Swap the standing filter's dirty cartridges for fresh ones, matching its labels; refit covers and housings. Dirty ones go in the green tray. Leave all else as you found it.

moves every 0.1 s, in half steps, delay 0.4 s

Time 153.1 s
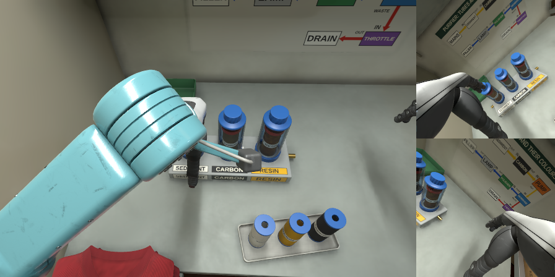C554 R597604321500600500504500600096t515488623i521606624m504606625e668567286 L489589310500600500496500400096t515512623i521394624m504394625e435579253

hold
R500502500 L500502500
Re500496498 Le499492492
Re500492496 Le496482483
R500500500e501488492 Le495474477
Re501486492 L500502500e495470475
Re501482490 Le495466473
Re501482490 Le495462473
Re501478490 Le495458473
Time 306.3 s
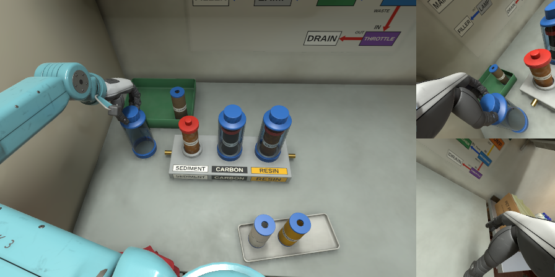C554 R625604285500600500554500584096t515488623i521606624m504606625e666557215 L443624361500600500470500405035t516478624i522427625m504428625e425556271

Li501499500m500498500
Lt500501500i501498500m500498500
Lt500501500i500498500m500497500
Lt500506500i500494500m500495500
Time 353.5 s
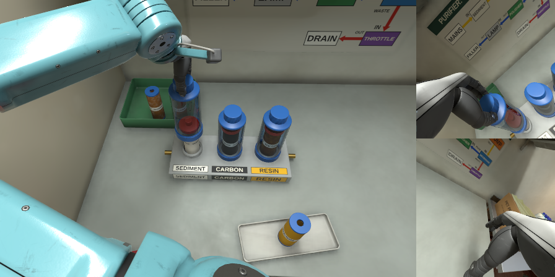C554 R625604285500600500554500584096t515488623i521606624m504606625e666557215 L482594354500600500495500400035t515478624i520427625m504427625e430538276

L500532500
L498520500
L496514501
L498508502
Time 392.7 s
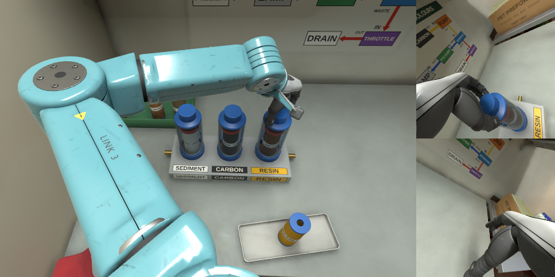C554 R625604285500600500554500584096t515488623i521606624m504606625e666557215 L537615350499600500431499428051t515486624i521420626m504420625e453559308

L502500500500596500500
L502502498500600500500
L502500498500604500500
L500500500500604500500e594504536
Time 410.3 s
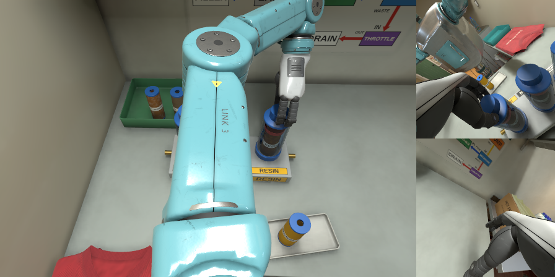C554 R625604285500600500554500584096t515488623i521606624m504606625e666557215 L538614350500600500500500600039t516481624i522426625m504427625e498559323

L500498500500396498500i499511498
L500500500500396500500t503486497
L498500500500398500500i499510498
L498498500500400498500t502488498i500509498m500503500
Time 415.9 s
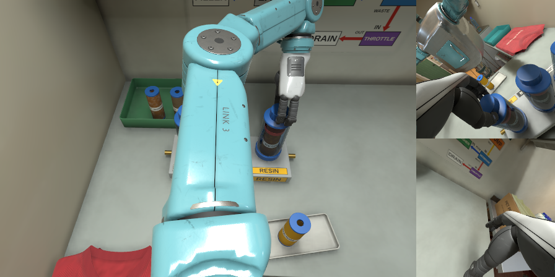C554 R625604285500600500554500584096t515488623i521606624m504606625e666557215 L537614351500600500500500600036t515478624i521427625m504427624e498558323

L500496500500400498500t505461485i498526492m501512497e399494473
L500496500500400498500t504464487i498522493m501511497
L500496500500402498500t504468489i497520494m500510497
L500496500500402498500t504470490i498519495m500509497
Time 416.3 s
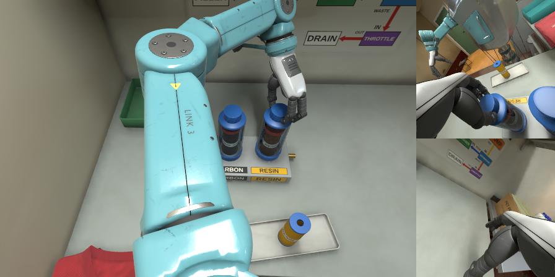C554 R625604285500600500554500584096t515488623i521606624m504606625e666557215 L537613351499600500442499582034t515477624i522428625m503428624e483558321

L500494502500404498500t504472491i498518495
L502494502500412498500t503473492m501508498e455482472
L502494502500416498500m501509498
L500494502500418500500t503471491i498519495
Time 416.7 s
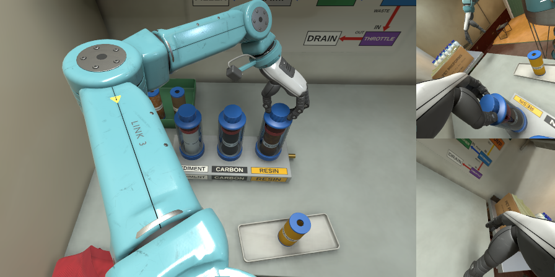C554 R625604285500600500554500584096t515488623i521606624m504606625e666557215 L537613350499600500403499523035t514477624i522427625m504428625e463558315

L500492502500418500500m500509497
L500492502500422498500
L500492502500432498500
L500498500500454500500t503470490i499520494
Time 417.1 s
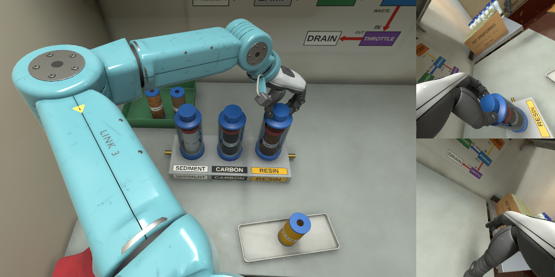C554 R625604285500600500554500584096t515488623i521606624m504606625e666557215 L537613350500600500408500460035t515478624i522427625m504427625e453555308

L502500500500478500500t503469490i499521494m501510497
L500500500
Lt503468489
hold
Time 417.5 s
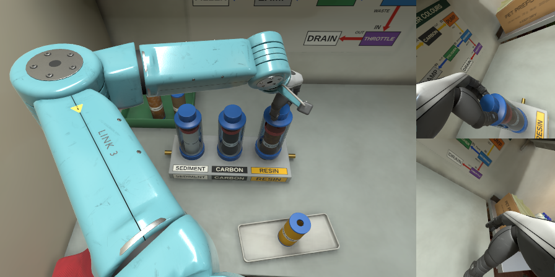C554 R625604285500600500554500584096t515488623i521606624m504606625e666557215 L537612350500600500440500420035t515478624i521427625m503428625e453555308

hold
L500488500
L500472500
L500444500
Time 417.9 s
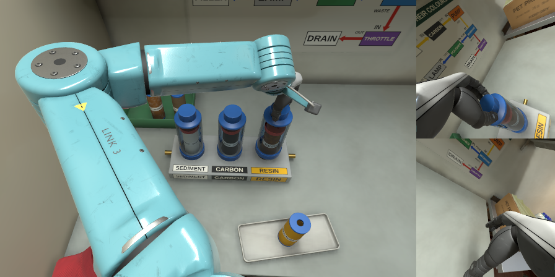C554 R625604285500600500554500584096t515488623i521606624m504606625e666557215 L537612351500600500445500417035t515477624i521427625m503428625e454555309

L500420500
L500400500
L500392500
L502392498t502469490e510462501
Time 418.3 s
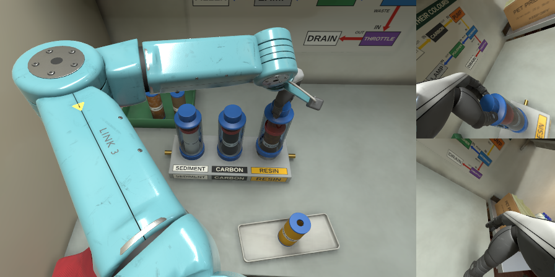C554 R625604285500600500554500584096t515488623i521606624m504606625e666557215 L537608351500600500445500417035t515477624i521427625m503428625e454554309

L506400501
L522426505
L541458509
L566494516
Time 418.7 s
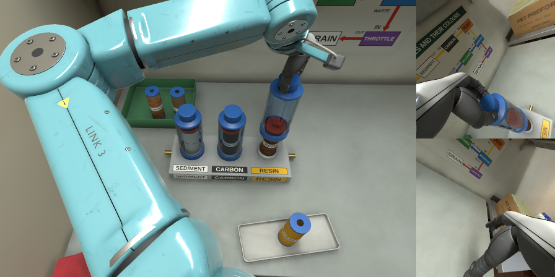C554 R625604285500600500554500584096t515488623i521606624m504606625e666557215 L537587351501600500445500417035t515477624i521427625m503428625e454549309

L584522521
L590548521
L586564521
L576578520e567518525
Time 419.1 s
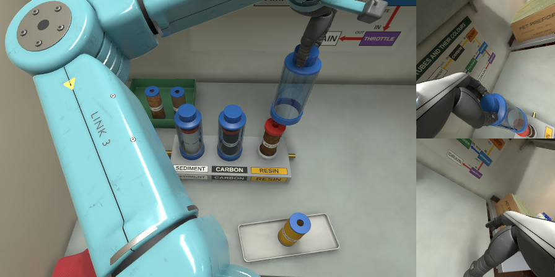C554 R625605285500600500554500584096t515488623i521606624m504606625e666557215 L544574352500600500445500417035t515478624i521427625m503428625e460542311

L565588516e562524520
L551598512e545530514
L537606511
L521606507
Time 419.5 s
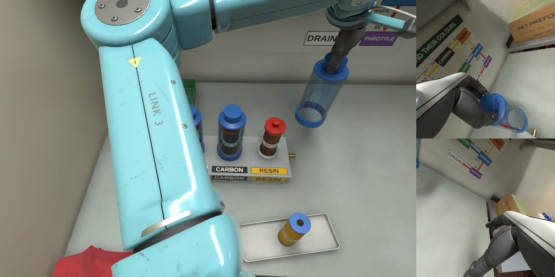C554 R625604285500600500554500584096t515488623i521606624m504606625e666557215 L562585356500600499445499417035t515478624i521427625m503428625e476542318

L510606501
L504590500
L500570500
L498544500e506514501
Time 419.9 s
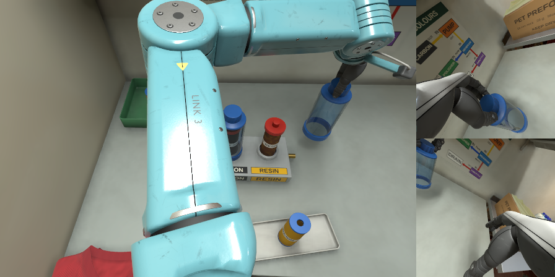C554 R625604285500600500554500584096t515488623i521606624m504606625e666557215 L572606359500600500445500417035t515478624i521427625m503428625e487549321

L498524500
L500508500
L500504498t502476493i499516496m501508497
Lt500492498i500505499m500503499
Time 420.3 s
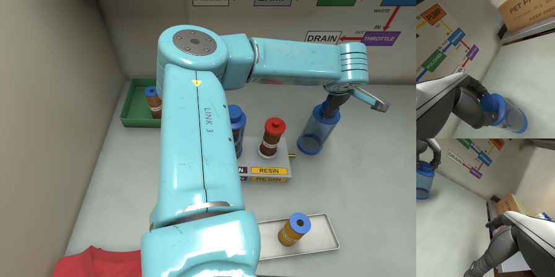C554 R625604285500600500554500584096t515488623i521606624m504606625e666557215 L573622359500600500445500417035t515478624i521427625m503428625e489558322

L500498500500498500500t500501500i500499500m500499500
Lt500501500i500499500m500499500
Lt500501500i500498500m500498500
Lt500501500i500498500m500498500
Lt500506500i500495500m500494500
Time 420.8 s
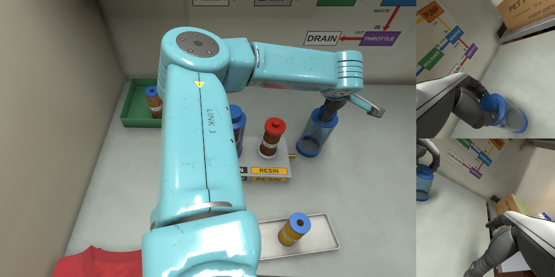C554 R625604285500600500554500584096t515488623i521606624m504606625e666557215 L573626359500600500445500417036t515478624i521427625m503427625e490559322

Lt500509500i500492500m501493500
Lt501506500i500495500m501495500
Lt501501500i500501500m501500500
L500494500t500501500i499500500m500499500
L500482500i500499500
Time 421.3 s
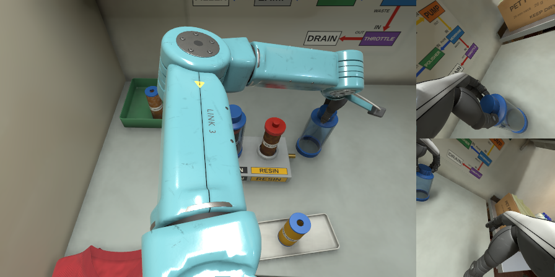C554 R625604285500600500554500584096t515488623i521606624m504606625e666557215 L573625359500600500446500416043t515482624i521423625m503423625e490559322

L500462500
L498442498t500501500i500499500
L484432496
L469436492t500501500i500499500m500499500
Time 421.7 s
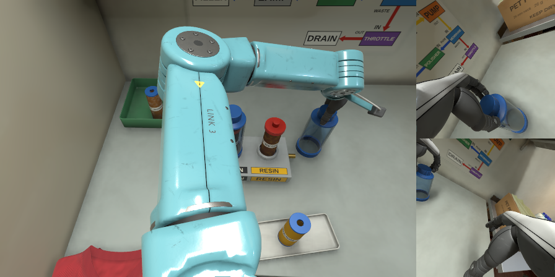C554 R625604285500600500554500584096t515488623i521606624m504606625e666557215 L573625359500600500446500416053t515487624i521419625m504419625e490558322

L443456487t500507500i500494500m500493500
L420476482t500507500i500493500e418484480
L406494478
L404504476
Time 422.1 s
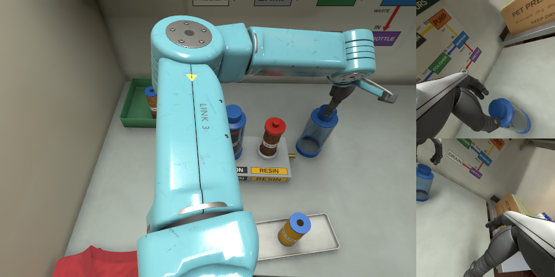C554 R625604285500600500554500584096t515488623i521606624m504606625e666557215 L572614359500600500446500416055t515488624i521418625m504418625e487554322

L410510479498502502500
L420512482
L441512485
L465510490500500500500
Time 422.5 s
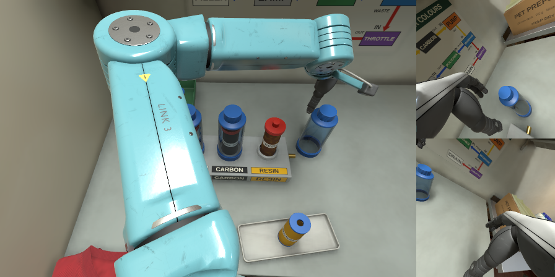C554 R625604285500600500554500584096t515488623i521606624m504606625e666557215 L556608355501600500446501416068t515495624i521411625m504412625e471551318

L484508496
hold
hold
hold
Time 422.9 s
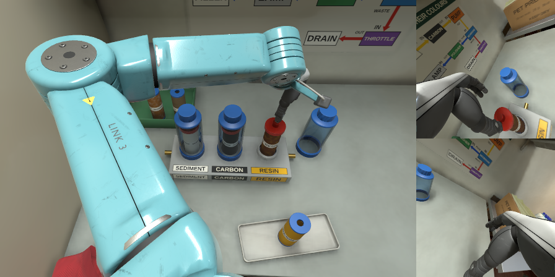C554 R625604285500600500554500584096t515488623i521606624m504606625e666557215 L540610351500600500445500417069t515495624i521411625m504411625e456554310

hold
L500508500
L498518500
L498534500
L500544500t500497500i500503500m500503500
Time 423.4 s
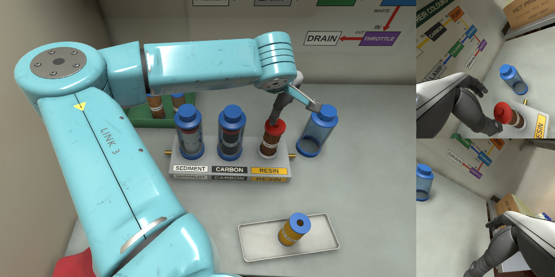C554 R625604285500600500554500584096t515488623i521606624m504606625e666557215 L538611350500600500445500417069t515495624i521411625m504411625e454554309

L500550500i500502500m500501500
L500548500t501488500i500507500m500504500
L500538500t500499500i500501500m500500501
L500524500t500492500i500506500m500504500
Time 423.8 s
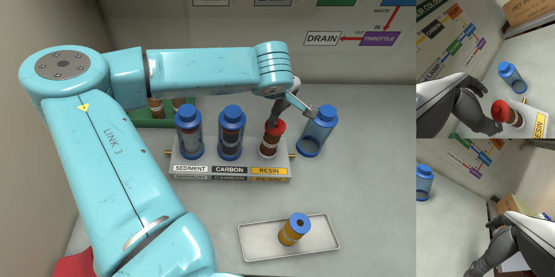C554 R625604285500600500554500584096t515488623i521606624m504606625e666557215 L537615350500600500445500417069t515495624i521411625m504411625e454556309

L500514500t500499500i500502500m500502500
Lt500493500i500508500m500508500
L500502500t500497500i500510500m500512500
Lt500497500i500505500
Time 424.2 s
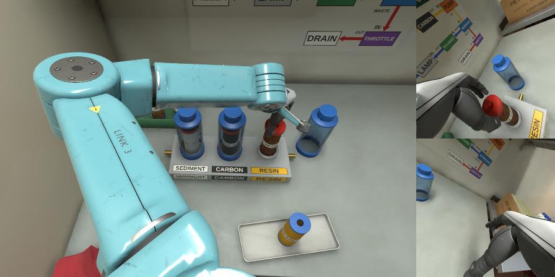C554 R625604285500600500554500584096t515488623i521606624m504606625e666557215 L537625350500600500445500417059t515489625i521415625m504414625e455558310

Lt501492499i500504500m500499500
Lt501480497i500508499m500499499
Lt502472494i499514497m500503498
L500494500t502475494i499516497m500506498
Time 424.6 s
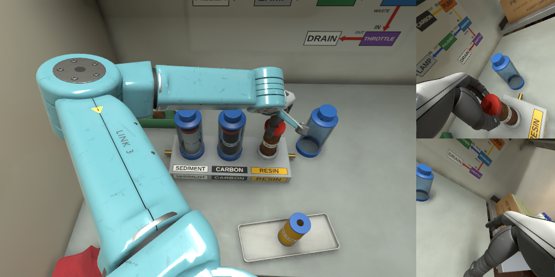C554 R625604285500600500554500584096t515488623i521606624m504606625e666557215 L537626350500600500445500417048t515486625i521422626m504423626e455559310

L500486500t502474494i499520496m501510498
L500474500i499521496
L500468500
L500470500i499520496e500482500
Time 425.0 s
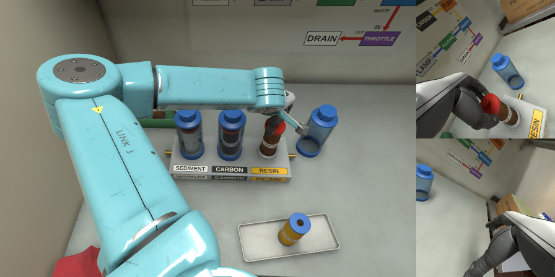C554 R625604285500600500554500584096t515488623i521606624m504606625e666557215 L537626350500600500445500417046t515482624i522421626m504421625e456559310

L500480500e502488500
L502490500
hold
L500500500
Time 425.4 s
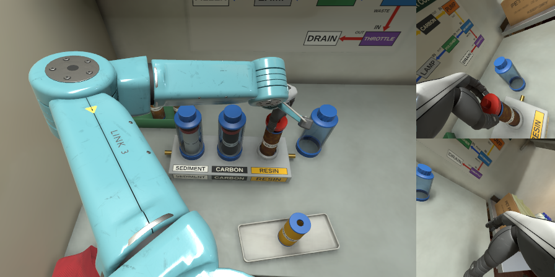C554 R625604285500600500554500584096t515488623i521606624m504606625e666557215 L537621350500600500445500417045t515482624i521422626m504422625e455558310

hold
hold
L509498495
L520496488
L537498474
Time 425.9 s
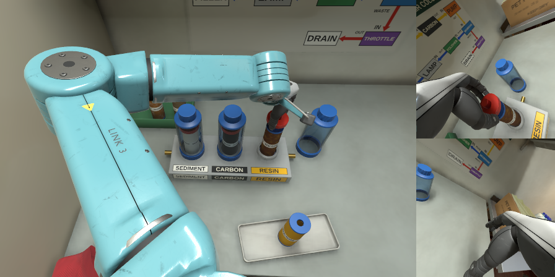C554 R625604285500600500554500584096t515488623i521606624m504606625e666557215 L537619350500600500445500417045t515482624i521422626m504422625e455556310

L553500464t503474493
L568510456
L575524449
L573544451e575514531
L564560458e573522525
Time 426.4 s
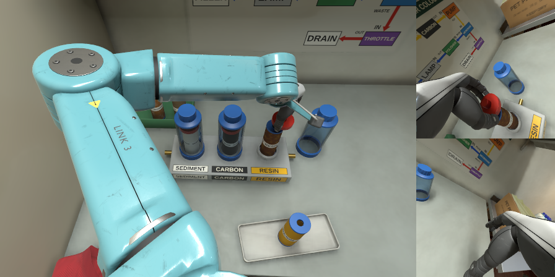C554 R625604285500600500554500584096t515488623i521606624m504606625e666557215 L540618349500600500445500417045t515482624i521422626m504422625e457556311

L550574468e564534518
L537588474e553546511
L526594483e544552503
L518596488e534554498
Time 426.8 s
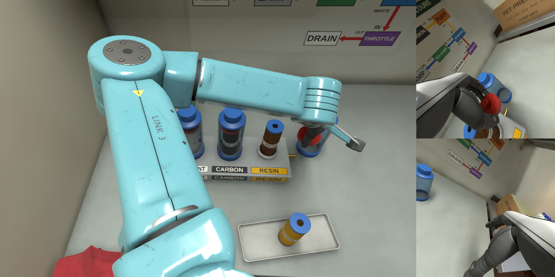C554 R625604285500600500554500584096t515488623i521606624m504606625e666557215 L556623338500600500445500417045t515482624i521422626m504423625e471558318

L509596493e529552496
L504592497
L500574498
L500554498
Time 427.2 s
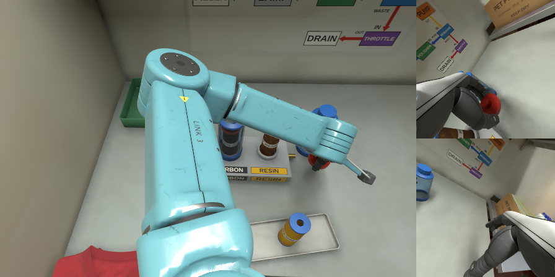C554 R625604285500600500554500584096t515488623i521606624m504606625e666557215 L565641332500600500445500417045t516482624i521422626m504423625e483567321

L500534500
L500520500
L500508500
Lt502480496i499515498m500506499
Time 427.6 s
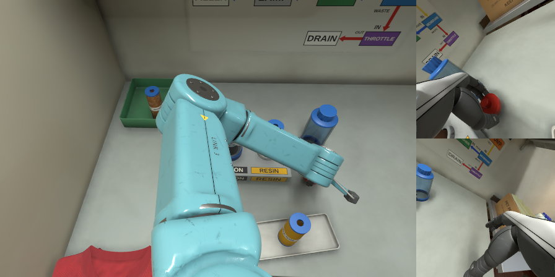C554 R625604285500600500554500584096t515488623i521606624m504606625e666557215 L567659331500600500445500417045t516482624i521422626m504423625e488578319

Lt501493499i500505499m500502499
L500500500500498500500t500501500i500499500m500499500
Lt500501500i500499500m500499500
L500500500t500501500i500498500m500498500
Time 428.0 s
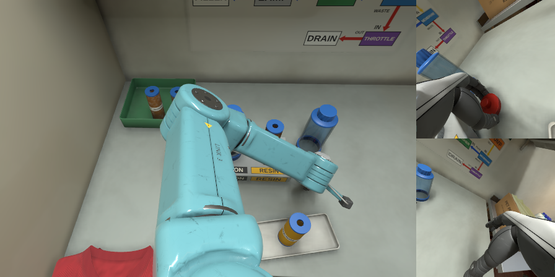C554 R625604285500600500554500584096t515488623i521606624m504606625e666557215 L567665331500600500445500417045t516482624i521422626m504423625e490581318

Lt500502500i500498500m500498500
Lt500506500i500495500m500494500
Lt500508500i500494500m500494500
Lt500505500i500497500m500496500
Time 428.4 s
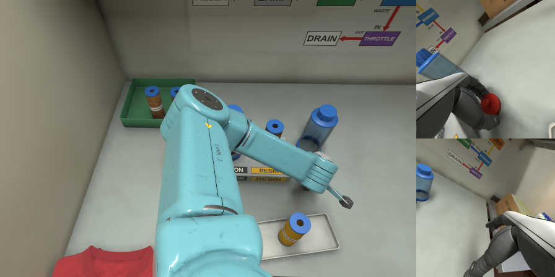C554 R625604285500600500554500584096t515488623i521606624m504606625e666557215 L567665331500600500446500416049t516485624i521420626m504421625e490581318

Lt500501500i499500500m500499500
L500492500t500502500i500499500m500498500
L500480500i500499500
L500458500e493472507
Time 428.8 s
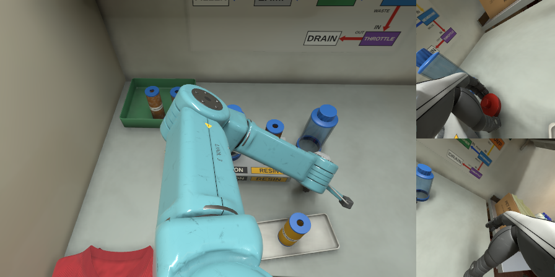C554 R625604285500600500554500584096t515488623i521606624m504606625e666557215 L567665331500600500446500416059t516490624i522415626m504416625e490581318

L500436502t500499500i500501500m500501500e489458511
L498416502t500496500e481452510
L494404503t500499500i499500500m500501500e473448507
L480402514i500501500m500501500e461444503
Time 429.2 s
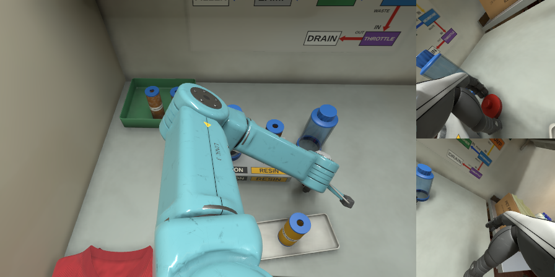C554 R625604285500600500554500584096t515488623i521606624m504606625e666557215 L567663331500600500446500416064t516493624i521414626m504413625e489580319

L467406522e446444497
L449418534
L436432542
L428442547
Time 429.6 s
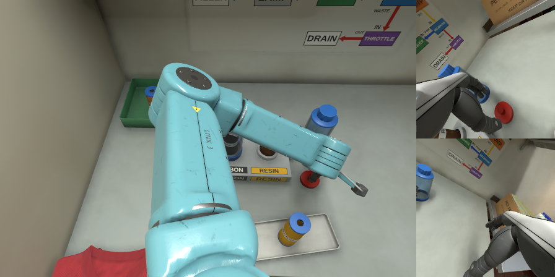C554 R625604285500600500554500584096t515488623i521606624m504606625e666557215 L566647332501600500446500416062t516491624i521414626m504414625e485570320

L427444549500502500500
L432448546
L440452541
L456464531
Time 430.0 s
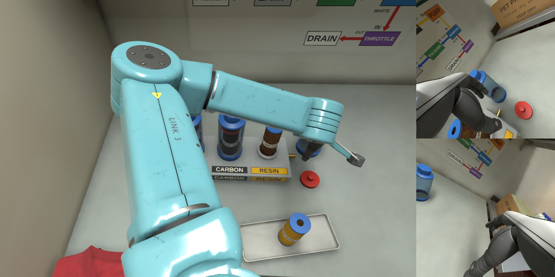C554 R625604285500600500554500584096t515488623i521606624m504606625e666557215 L556629338500600500446500416062t516492624i521415626m504415625e471560318

L469480520
L485492510
L496496503
hold
